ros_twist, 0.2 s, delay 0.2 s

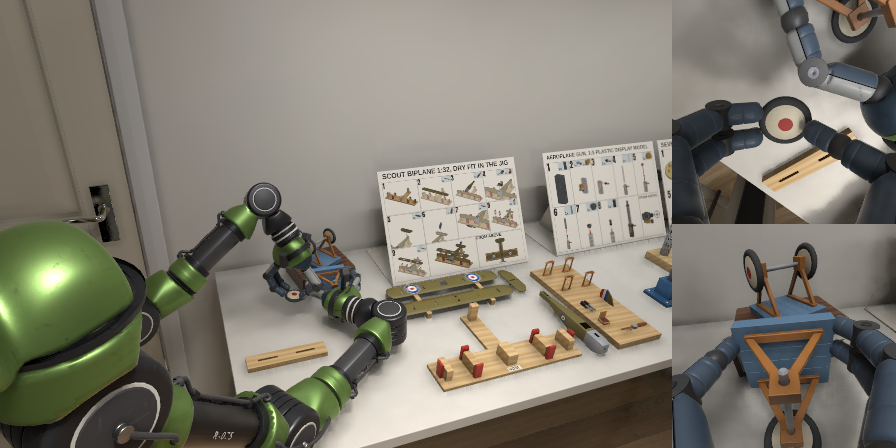R 772 -79 60, 70 71 -9, 71 -70 0, 78, tips 0 -47 145, 12 47 146, -12 47 146. L 653 -57 70, 0 0 -100, 6 -100 0, 31, tips 0 24 128, 12 -24 131, -12 -24 130. Base. Camera -68 -562 728, 77 43 -47, 49 -87 2

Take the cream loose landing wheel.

right_twist: {linear: {x: 0.000, y: 0.000, z: 0.000}, angular: {x: 0.00, y: 0.00, z: 0.00}}
right_gripper: {position: 0.063}
right_thumb: {thumb_x: 0.000, thumb_y: 0.000, thumb_z: 0.000}
right_index: {index_x: 0.000, index_y: 0.000, index_z: 0.000}
right_middle: {middle_x: 0.000, middle_y: 0.000, middle_z: 0.000}
left_twist: {linear: {x: 0.144, y: -0.071, z: 0.044}, angular: {x: -0.01, y: -0.05, z: 1.13}}
left_gripper: {position: 0.016}
left_thumb: {thumb_x: 0.000, thumb_y: 0.000, thumb_z: 0.000}
left_index: {index_x: 0.000, index_y: 0.000, index_z: 0.000}
left_middle: {middle_x: 0.000, middle_y: 0.000, middle_z: 0.000}
cmd_vel: {linear: {x: 0.000, y: 0.000}, angular: {z: 0.00}}
